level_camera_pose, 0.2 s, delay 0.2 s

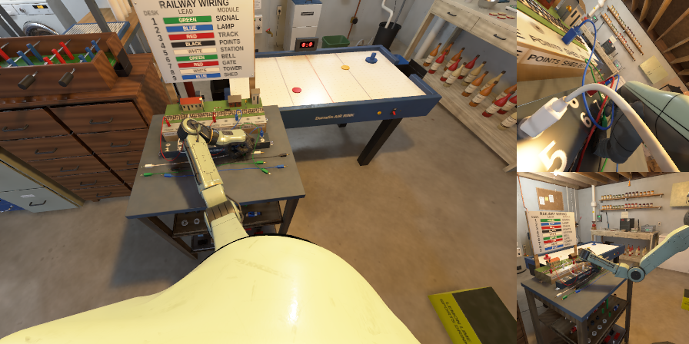R -59 653 568, 39 92 -9, 86 -32 40, 14, tips 22 33 129, 24 80 131, 8 53 89, -13 48 80. Base. Camera 668, 0 81 58, 100 0 0
R485663392539592491586468540014t500500500i500500500m500500500r500500500 B500500500

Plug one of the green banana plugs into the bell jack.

R485663392538592491586469540005t500505500i500492500
